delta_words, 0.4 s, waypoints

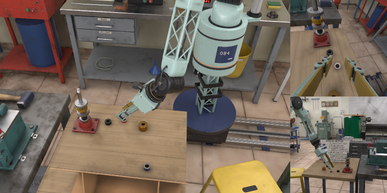R -100 927 900, -57 77 29, 45 0 89, 48. Base. Camera 994, 0 68 74, 100 0 0

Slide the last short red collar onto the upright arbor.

R right 1 down 36 near 1 tipaway 0 B500500500
